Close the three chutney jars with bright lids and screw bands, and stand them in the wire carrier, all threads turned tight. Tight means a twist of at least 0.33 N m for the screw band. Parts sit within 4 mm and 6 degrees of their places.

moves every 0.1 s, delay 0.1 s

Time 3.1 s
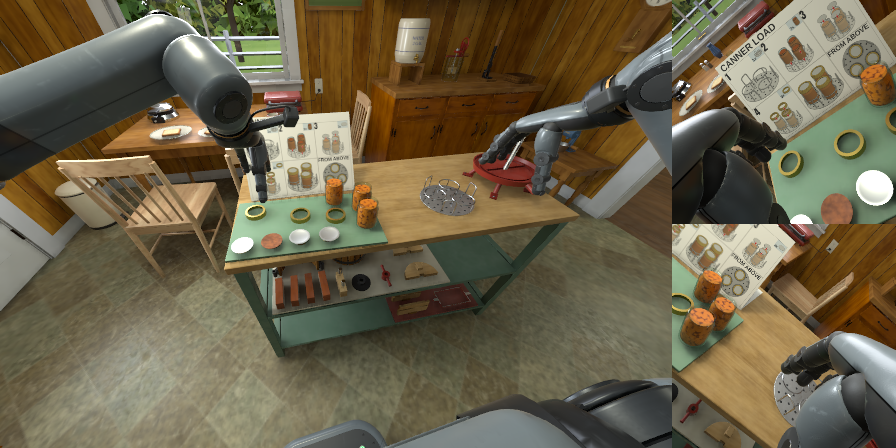C543 R588558345500600500475500597096t517487622i529606624m506607625r482607621e626569262 L464567351500600500525500403096t517513622i529394623m506393625r482393621e399536273 E486543

hold
R500497500 L500497500
R500490500e500490500 L500490500e500491500
R500483500e500483500 L500483500e500482500
R500481499e500481499 L500481499e500479500
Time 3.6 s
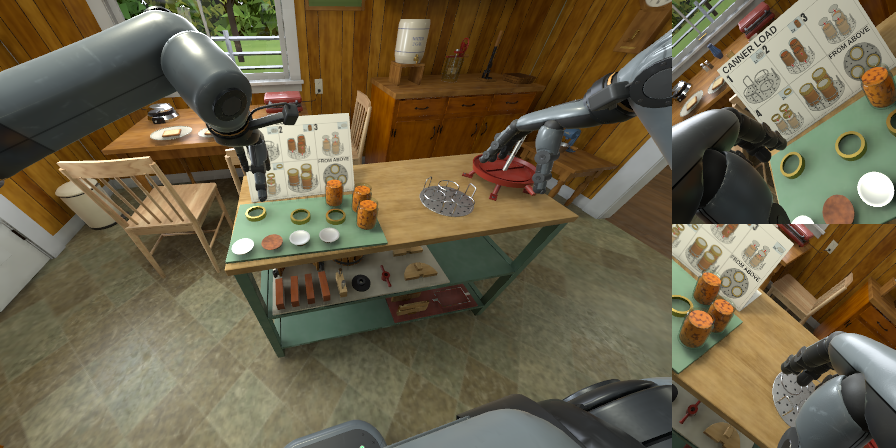C543 R588558345500600500475500597096t517487622i529606624m506607625r482607621e626570262 L464566351500600500525500403096t517513622i529394623m506393625r482393621e399537273 E486543

R500484499e500484499 L500484499e500484500
R500491500 L500491500e500491500
hold
hold
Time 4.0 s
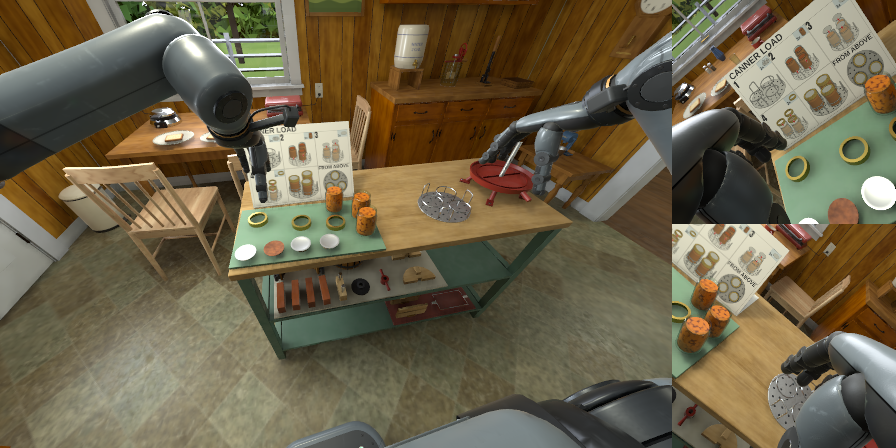C543 R588558345500600500475500597096t517487622i529606624m506607625r482607621e626569262 L464567351500600500525500403096t517513622i529394623m506393625r482393621e399536273 E486543

L500500500
hold
hold
B506500508
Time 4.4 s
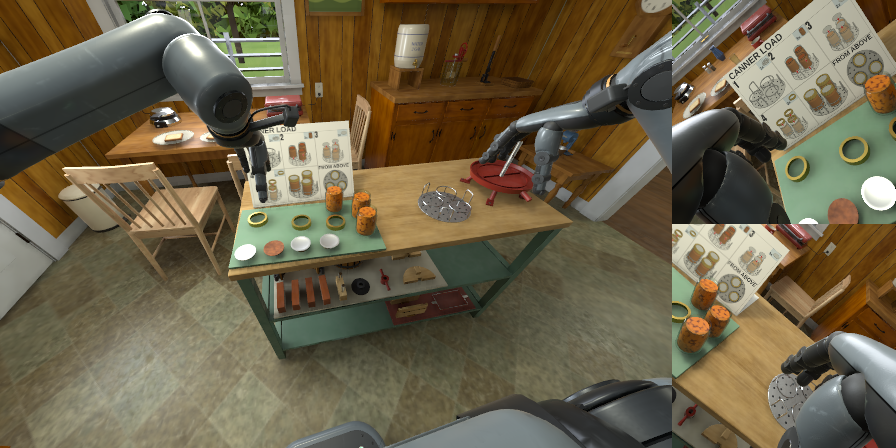C543 R588558345500600500475500597096t517487622i529606624m506607625r482607621e626569262 L464567351500600500525500403096t517513622i529394623m506393625r482393621e399535273 E486543

B519500524
R498501503 L498501503 B532501543
R495502507 L495504506 B541502557
L494504505 B545503561
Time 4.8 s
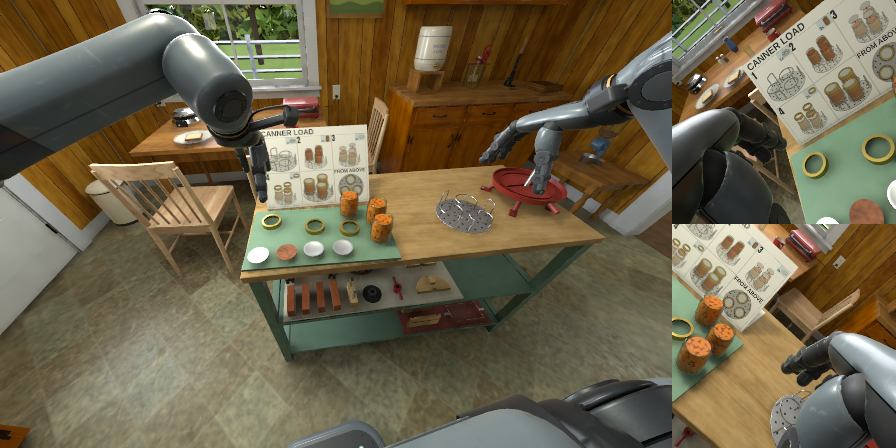C543 R588558345499600501475499597096t517487622i529606624m506607625r482607621e625569263 L463566351499600501525501403096t517513622i529394623m506393625r482393621e398536275 E486543

B543502555
B534502543
B521501525
L504496495
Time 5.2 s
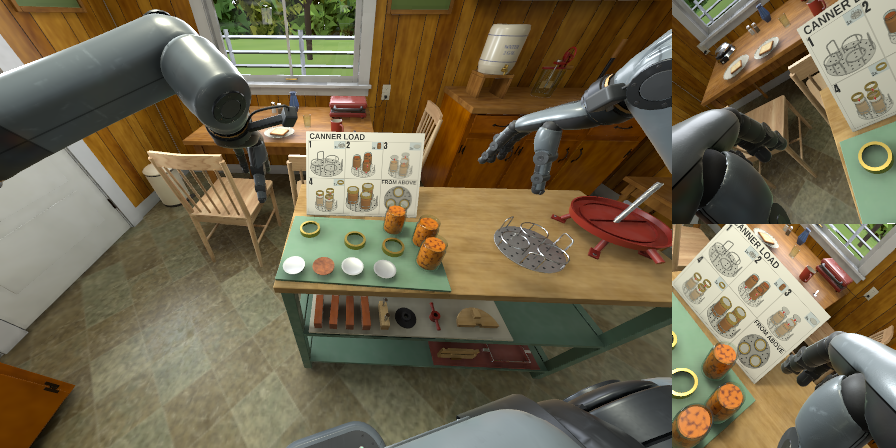C543 R588558345500600499475501597096t517487622i529606623m506607625r482607621e628568258 L463567351500600500525500403096t517513622i529394623m506393625r482393621e401535272 E486543

R504499495 L504497496
hold
hold
hold
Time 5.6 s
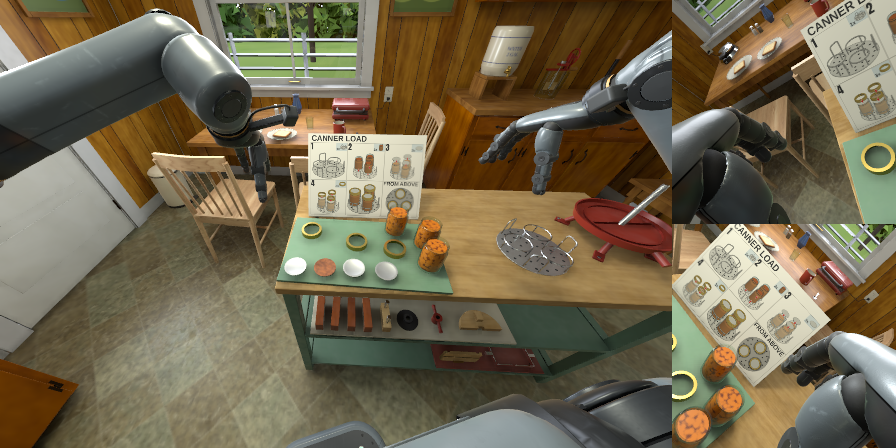C543 R588558345500600500475500597096t517487622i529606623m506607625r482607621e625569263 L463566351500600501525501403096t517513622i529394623m506393625r482393621e398536274 E486543

hold
hold
hold
hold
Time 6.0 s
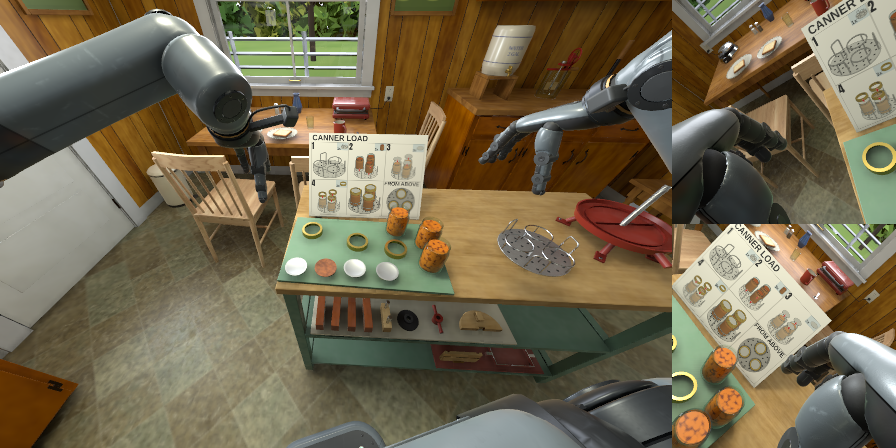C543 R588558345500600500475500597096t517487622i529606623m506607625r482607621e626569262 L464567351500600500525500403096t517513622i529394623m506393625r482393621e399535273 E486543

hold
E494501
E474504
E445508
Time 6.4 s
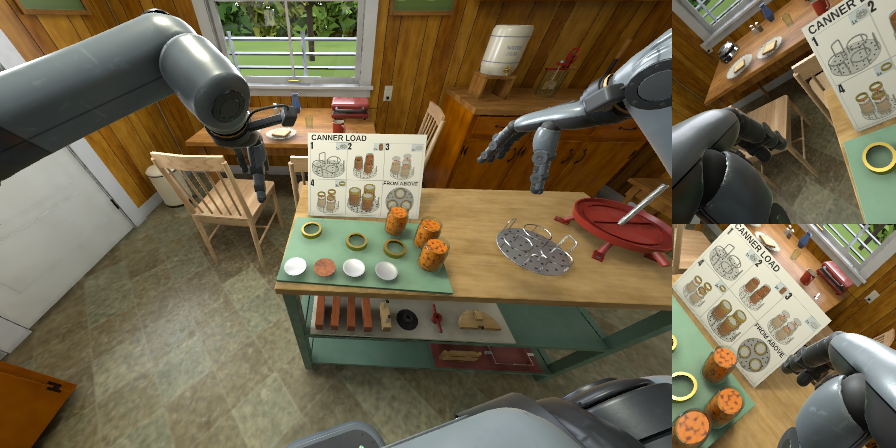C543 R587558346500600500474500596096t517487622i529606623m506607625r482607621e626569263 L462567350500600500526500404096t517513622i529394623m506393625r482393621e399535272 E485543

E422511
E419512
E440509
hold
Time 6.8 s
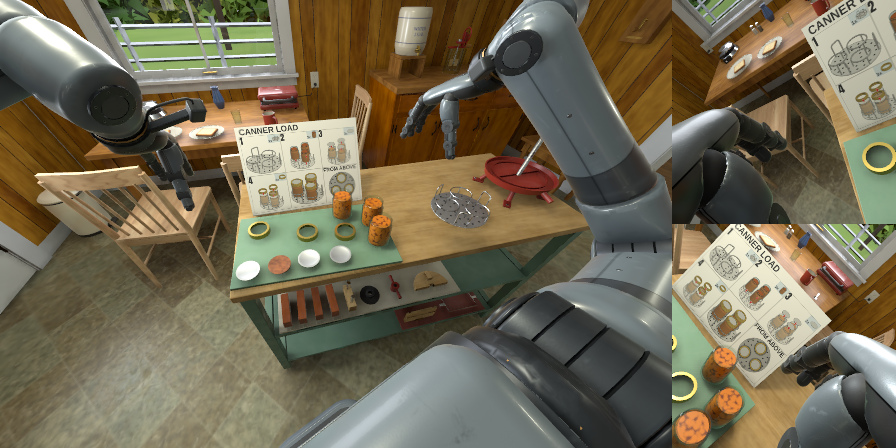C546 R547557366500600500446500584096t517487622i529606623m506607625r482607621e609568299 L427566333500600500554500416096t517513622i529394623m506393625r482393621e390534238 E467545

hold
hold
hold
hold
hold
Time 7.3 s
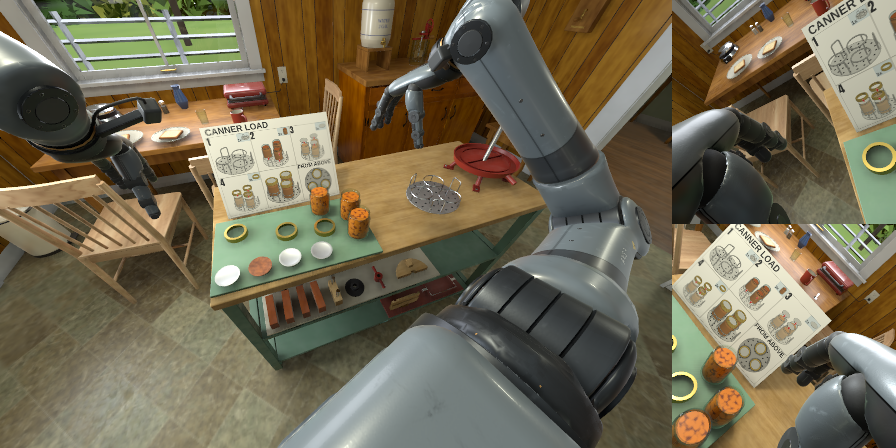C546 R536557369500600500440500580096t517487622i529606623m506607625r482607621e603567307 L419566326500600500560500420096t517513622i529394623m506393625r482393621e389534230 E463546

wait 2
Rr501487502
Rr503461495
Rr505440469
Rr503451451
Rr501477456
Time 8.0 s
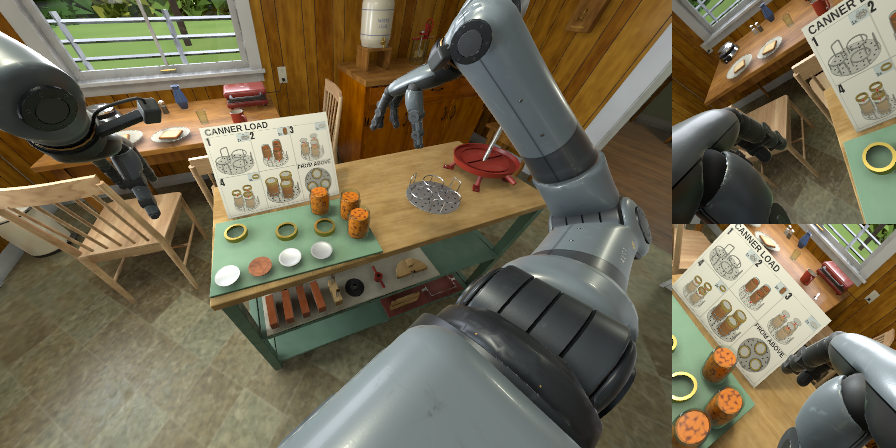C546 R536557369500600500440500580096t517487622i529606623m506607625r486563613e603567307 L419566326500600500560500420096t517513622i529394623m506393625r482393621e389534230 E463546

Rr500495476
Rr500500492
Rt500501500i500499500m500499500r500500497 Lt500499500i500501500m500501500r500501500
R494503497500497500500t500506502i499494501m500493500 L504505496504503490500t500498501r500503500
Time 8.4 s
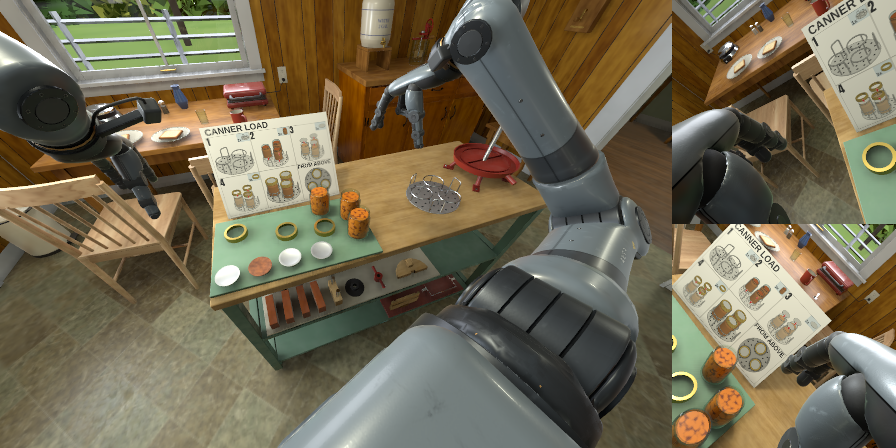C546 R536557369500600500440500580096t517487622i529606623m506607625r487540568e603567307 L419566326500600500560500420096t517513622i529394623m506393625r482393621e389534230 E463546

R485508494500494500500t500508502i499492501m500489500r500500499 L510513491509507477500t500501500i500502501r500501500
R472515489500489500500i499493501m500495500 L517525483512508469500t500497501i500503501m500504500r500503500
R460522484500483500500t500504500i500496500m500495500 L527535477512508465500t500499500i500501500m500502500r500501500
R454527482500479500500t500503500i500498500m500498500 L535540474510507465500
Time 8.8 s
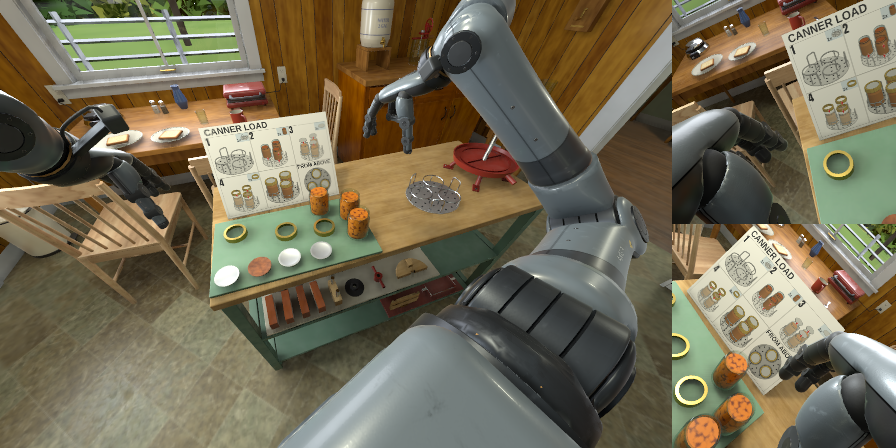C546 R530560367500600500432500574087t517495624i528598625m506598625r487540567e603568307 L424571323528596510553494415096t517512622i529396624m506395625r482395621e384544219 E463546

R453529482500477500500t500499500m500499500 L539541474508505467500r500499500
R452530482500476501500t500501500i500499500m500499500 L541543474506504470500i500499500
R452529481500476501500t500509501i500495501m500495500r500500498 L540543474505504473500
R451529481500476501500t500502500i500499500m500499500r500500499 L540543474504503474500
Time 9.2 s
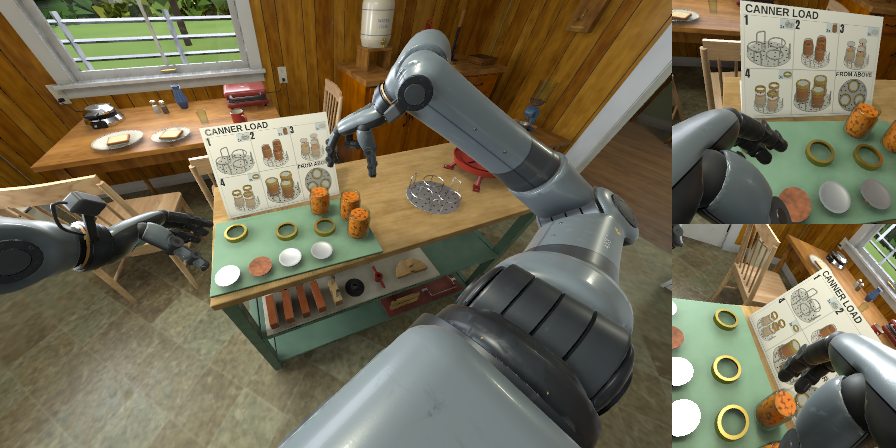C546 R509573359501600500412501547084t517496624i528595625m506596625r487540567e600566311 L442588313569570517539483410096t517511622i529396624m506396625r482396621e382563201 E463546

R452529482500476501500i500501500m500501500r500500501 L540543474503502476500
R452529483500476501500r500500501 L541544475502501478500
R453529483499477501500 L542543475501501479500
R452529483499477502500 L539540476501501480500
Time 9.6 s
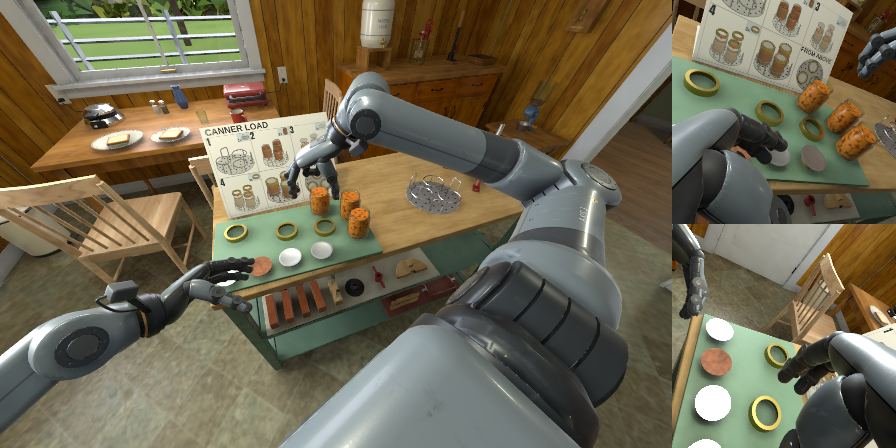C546 R488586351501600500401501512080t517498624i528595625m506595625r487540567e593560320 L461606302590540517528476407096t517511622i529396624m506396625r482396621e388583190 E463546

R451529483500476502500 L534534479500500483500
R451530482501476501500 L527527484500500487500
R452530482501476501500 L518518489500500491500
R451531482500476501500 L510511494500500495500
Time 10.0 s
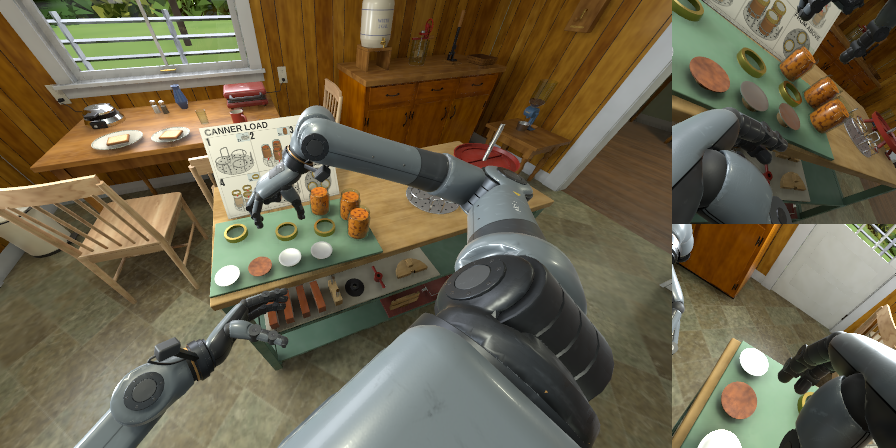C546 R466599343501600500403501476081t517498624i528595625m506596625r487540567e573571331 L476620293597516517521470407096t517511622i529396624m506396625r482396621e403603179 E463546

R452531483500476501500 L503504498
R452532483500476501500
R453532483500476501500
R458531484500477501500
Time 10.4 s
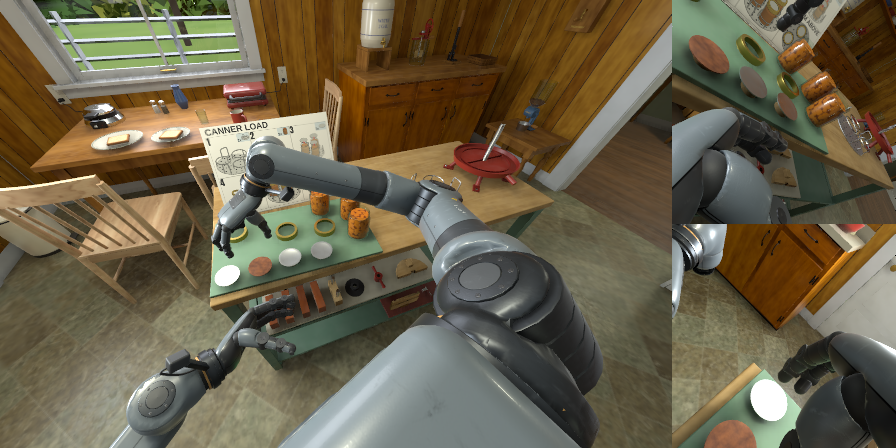C546 R445613335501600500418500443081t517498624i528595625m506596625r487540567e549581335 L478623291598511517520469407096t517511622i529396624m506396625r482396621e407606177 E463546

R465528487501479501500
R475523491501484501500
R485517494500489501500
R493509497500494501500
